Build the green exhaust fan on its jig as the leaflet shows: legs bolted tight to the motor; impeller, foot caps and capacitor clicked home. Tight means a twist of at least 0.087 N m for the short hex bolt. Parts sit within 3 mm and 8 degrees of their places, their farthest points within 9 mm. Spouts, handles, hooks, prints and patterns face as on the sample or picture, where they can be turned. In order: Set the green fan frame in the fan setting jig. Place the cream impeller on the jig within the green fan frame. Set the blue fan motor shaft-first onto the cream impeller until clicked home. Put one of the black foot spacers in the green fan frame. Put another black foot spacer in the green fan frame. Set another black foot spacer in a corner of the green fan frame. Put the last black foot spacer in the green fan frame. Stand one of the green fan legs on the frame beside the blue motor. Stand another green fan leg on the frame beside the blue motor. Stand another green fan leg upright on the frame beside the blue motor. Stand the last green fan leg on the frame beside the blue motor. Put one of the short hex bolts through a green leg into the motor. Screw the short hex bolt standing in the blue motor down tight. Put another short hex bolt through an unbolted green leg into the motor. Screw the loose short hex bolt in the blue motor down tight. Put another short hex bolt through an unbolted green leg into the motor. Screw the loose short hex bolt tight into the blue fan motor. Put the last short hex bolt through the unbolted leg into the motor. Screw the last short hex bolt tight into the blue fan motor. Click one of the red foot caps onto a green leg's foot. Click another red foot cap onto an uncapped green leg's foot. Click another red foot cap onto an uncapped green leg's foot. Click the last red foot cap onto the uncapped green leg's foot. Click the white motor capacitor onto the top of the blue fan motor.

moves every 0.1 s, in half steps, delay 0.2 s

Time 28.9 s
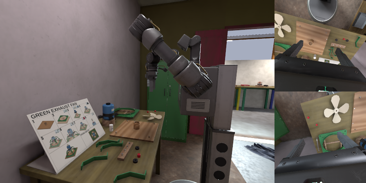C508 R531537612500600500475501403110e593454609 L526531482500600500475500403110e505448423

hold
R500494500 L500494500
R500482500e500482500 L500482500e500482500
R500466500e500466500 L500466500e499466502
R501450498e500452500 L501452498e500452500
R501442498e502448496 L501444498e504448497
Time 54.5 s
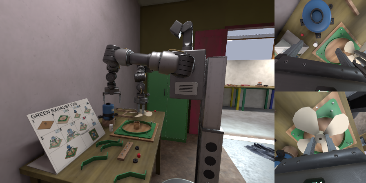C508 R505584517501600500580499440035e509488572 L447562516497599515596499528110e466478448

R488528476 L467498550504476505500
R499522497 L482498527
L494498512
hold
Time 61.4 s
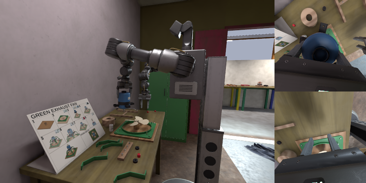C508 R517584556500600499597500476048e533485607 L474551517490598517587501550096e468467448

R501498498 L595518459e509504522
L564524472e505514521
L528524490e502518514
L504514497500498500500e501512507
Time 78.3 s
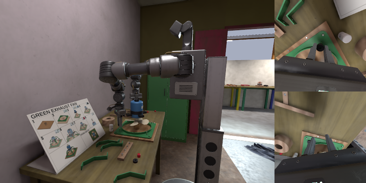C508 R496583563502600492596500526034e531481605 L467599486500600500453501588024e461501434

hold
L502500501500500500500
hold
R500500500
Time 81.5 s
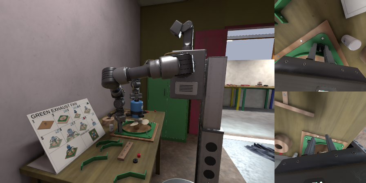C508 R496583562502600492597500526034e531481605 L467610487500600500450500587024e463509436

hold
hold
hold
hold
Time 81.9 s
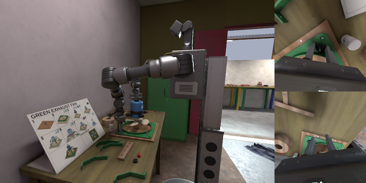C508 R496583563502600492597500526034e531481605 L467610488500600500450500587034e463509436

L501488498
L501470498
L502444496500494500500
L506428489500488500512
L517430459500480500500
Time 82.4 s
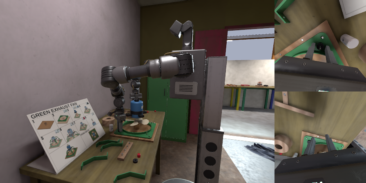C508 R496583563502600492597500526034e531481605 L467607487500600500450500587034e462507435

L527442426500472500500
L535450408500466500500e490464416
L538454405499466497500
L538458405499466497500
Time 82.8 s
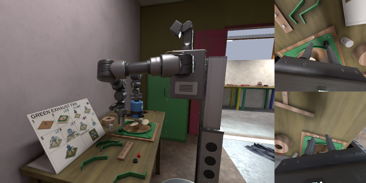C508 R496583563502600492597500526034e531481605 L470595480499600500440499580046e460499426

Re500498500 L539462403498466499500e502458418
Re498498499 L541472400498464499500e508458419
Re498500499 L542482398498464499500e513474414
L542498398501464498500e518502408
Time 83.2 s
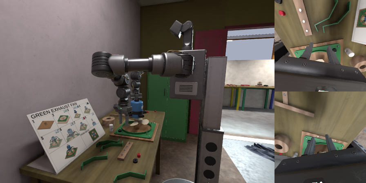C508 R496583563502600492597500526034e531481605 L478585459499600500421499561046e460492409

L540512397500464500500e521514407
L538524400498464499500
L539534403498466499500
L538542405500466500500
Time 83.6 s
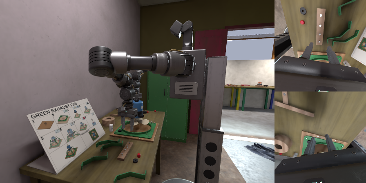C508 R496583562502600492597500526034e531481605 L486586438499600500408499539046e463490391

L538546405500466500500
L537548407500466500500
L536550413500468500500
L524546440498476499500
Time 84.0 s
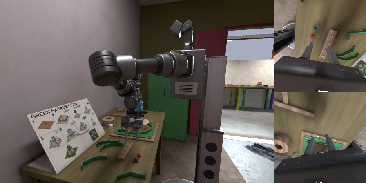C508 R496583563502600492597500526034e531481605 L493593422500600500402500519046e471498371

L510542472498484499500
L500526496500492500500
hold
hold
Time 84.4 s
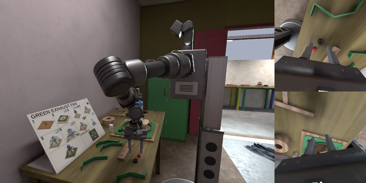C508 R496583562502600492597500526034e531481605 L498603409500600500400500501046e481504357

hold
hold
hold
L499514502
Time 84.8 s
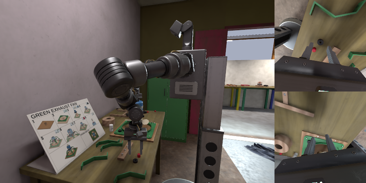C508 R496583562502600492597500526034e531481605 L498604409500600500400500500046e482505357

L499530502
L499546502
L500550500
L500540500
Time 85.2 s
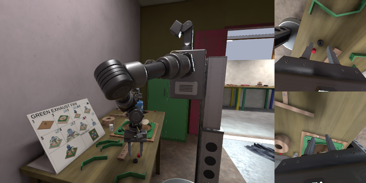C508 R496583563502600492596500526034e531481605 L498607409500600500400500500046e482507357

L500522500
L500508500
hold
L500500500
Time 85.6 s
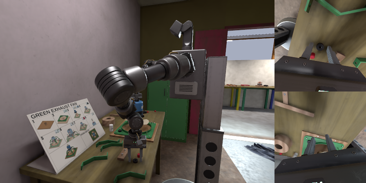C508 R496583562502600492596500526034e531481605 L497614409500600500400500500046e482512358

L500500500500500500460
L500500500500500500460
L500500500500500500460
L500500500500500500464
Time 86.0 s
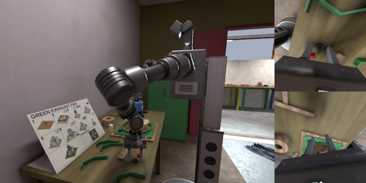C508 R496583562502600492597500526034e531481605 L498615409500600500400500500046e482512358

hold
hold
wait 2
L500482500
L502462505500498500500
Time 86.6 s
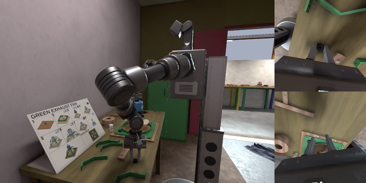C508 R496583563502600492597500526034e531481605 L497615409500600500400500500024e482512358

L509448530500494500500
L518446561500490500500
L525458590498488499500e418498627
L531474606498488499500e413506667
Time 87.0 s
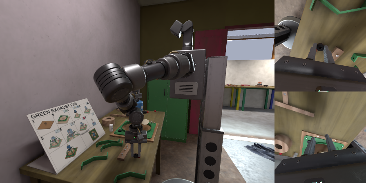C508 R496583562502600492596500526034e531481605 L498608411500600500400500498024e481509359

L532486611498490499500e427508688
L533488614500488500500e449506694
L534488612500488500500e468500686
L535486615500488500500
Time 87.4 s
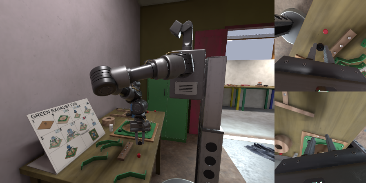C508 R496583563502600492597500526034e531481605 L504602434500600500400500490024e465510390

L535486615500488500500e502478679
L535486615501488498500e514462665
L533488614501488498500
L531494604501490498500
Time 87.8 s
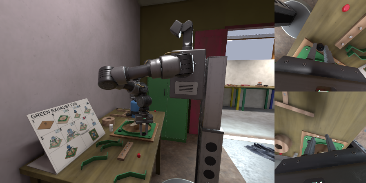C508 R496583562502600492596500526034e531481605 L511599456500600500402500482024e461508426

L522512570502492501500
L511528531502494501500
L502524505
hold
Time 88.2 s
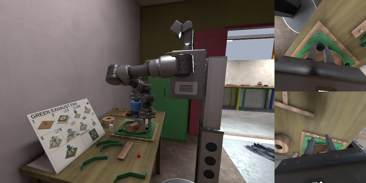C508 R496583563502600492597500526034e531481605 L517600474500600500403500475024e466505450

hold
hold
L500500500
L500502500
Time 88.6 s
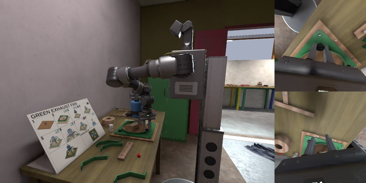C508 R496583562502600492596500526034e531481605 L517602474500600500403500474024e467508450

L501508498
L501512498
L500512500
L499512502
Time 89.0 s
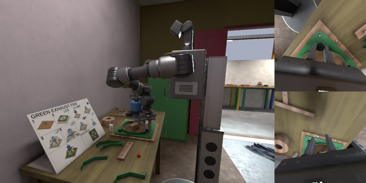C508 R496583563502600492597500526034e531481605 L517603474500600500403500475024e467508450

L500512500
L500512500
L500512500
L500512500
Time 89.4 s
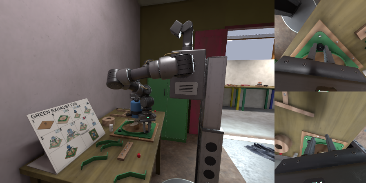C508 R496583563502600492597500526034e531481605 L517606474500600500403500475024e467511449

L500512500
L502512501
L502512501
L500512500
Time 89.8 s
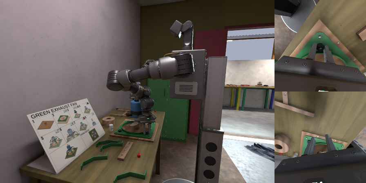C508 R496583563502600492597500526034e531481605 L517608474500600500403500474024e467513449

L500512500
L500512500
L500514500
L500500500
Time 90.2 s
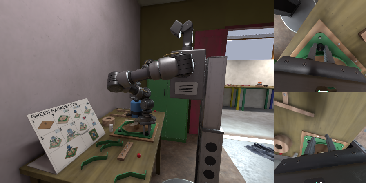C508 R496583563502600492597500526034e531481605 L517610474500600500403500474024e468515448

hold
hold
hold
hold
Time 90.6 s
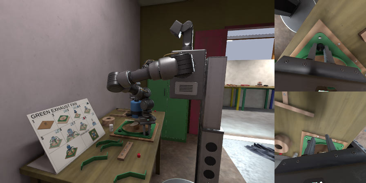C508 R496583563502600492596500526034e531481605 L517610474500600500403500474024e468515448

hold
L500500500500500500510
hold
hold
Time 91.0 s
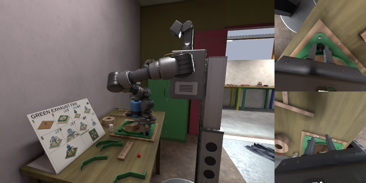C508 R496583563502600492596500526034e531481605 L517610474500600500403500474024e468515448

hold
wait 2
R500502509498508499512 L501486498
R500502518496518498500 L501470498
R499504529494530499500 L500448500500496500500
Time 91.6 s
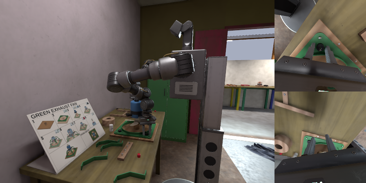C508 R496583563502600492597500526034e531481605 L517610474500600500403500474034e468515448

R498506535493536501500 L496436498500492500481
R498508539493540501500 L475444478500484500500
R496508538493540501500 L452464455498476499500
R494506537493540501500 L432484435498472499500
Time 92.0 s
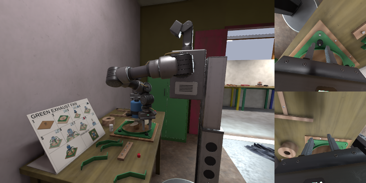C508 R496584569501599487600500505046e535483609 L516599474500600501404500471034e466508449

R494506537493540501500 L425494427500472500500
R496506538493540501500 L423500426500472500500e482480366
R495506540492538503500 L426500430500474500500e492478372
R495506540492538503500 L428498431500474500500
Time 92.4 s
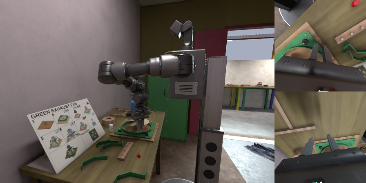C508 R495586576496598483597500478046e542486616 L503596461500600500411500454015e461501430

R497508541494540503500e537514524 L428498431499474502500
R495506540494540503500e535508520 L442498443499478502500
R495506540493540505500 L458500460500484500500
R494506542493540505500 L479500480500492500500
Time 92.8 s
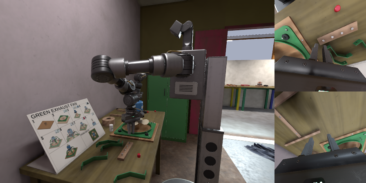C508 R494587584489597480588500452046e549489621 L488596448500600500421500438015e460497405

R496506543495540506500
R494506542495540506500
R496508543495540506500 L500500500
R494506542495540506500
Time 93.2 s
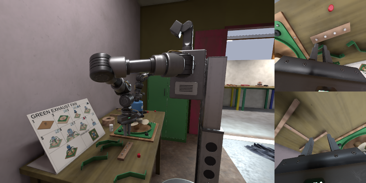C508 R493588593480596480571500430046e557491625 L484596444500600500425500434015e462496396

R494506542496538507500
R494506542496540507500
R495506545496540507500e528510510
R495506545496540507500e525506508
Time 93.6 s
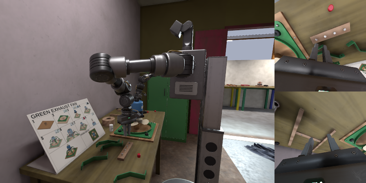C508 R492589601471594484550500413046e564495628 L484596444500600500424500434015e462496396

R495506545498540508500
R496508543500540509500
R496506543500540509500
R495506545498540508500
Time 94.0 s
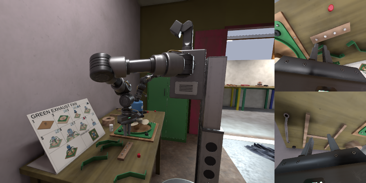C508 R491591609463592490527500404046e569497629 L484596444500600500424500434015e462496396

R495506545498540508500
R497506546501538507500
R497506546503538508500
R497506546503540508500
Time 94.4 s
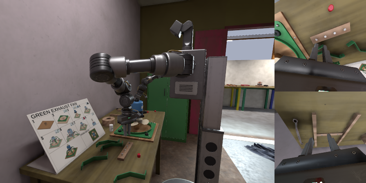C508 R490592619456590502496500400046e573499630 L484596444500600500424500434015e462496396

R497506546503540508500e500504500
R498506546503540508500
R498504544503538508500
R499504536502532505500
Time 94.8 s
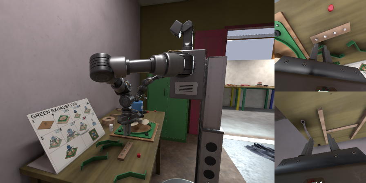C508 R489593628454587515469500405046e574501630 L484596444500600500424500435015e462496396

R498502526503522504500
R500502513
R500502504502504501500
R502500501
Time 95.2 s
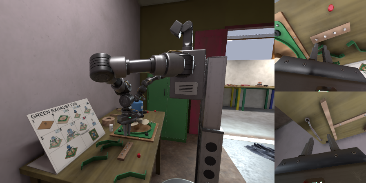C508 R489594635455585526451500413046e573503630 L484596444500600500424500435015e462496396

hold
hold
B504500500
B517500500
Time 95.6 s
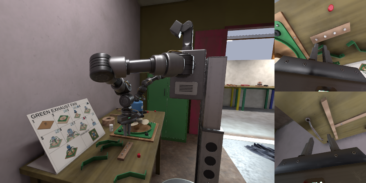C508 R489594635455585527450501413046e573503630 L484596444500600500424500434015e462496396

B533500502
B545501507
B547501510
B542501508
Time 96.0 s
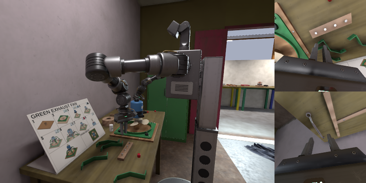C508 R484593640455585527449500414046e569503633 L476595449499600500423499436015e454496401

B528501506
B511501506
hold
hold
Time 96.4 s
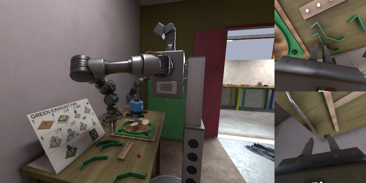C508 R465595645456586526450501413046e552503639 L459597453501600499424500435015e438496406

hold
hold
hold
hold
